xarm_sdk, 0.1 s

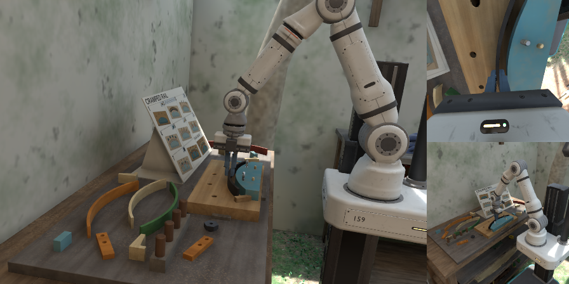R 94 -426 85, 1 0 -100, -10 100 -1, 6. Base. Camera 1165 -223 457, -94 -23 -25, -26 96 7
arm.set_servo_cartesian([94.4, -425.7, 85.2, -179.7, 0.3, -174.5])
arm.set_gripper_position(48)
base.move(0.0, 0.0, 0.0)

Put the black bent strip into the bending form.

arm.set_servo_cartesian([94.4, -425.7, 85.0, -179.6, 0.4, -174.5])
arm.set_gripper_position(133)
base.move(0.2, 0.0, 0.0)
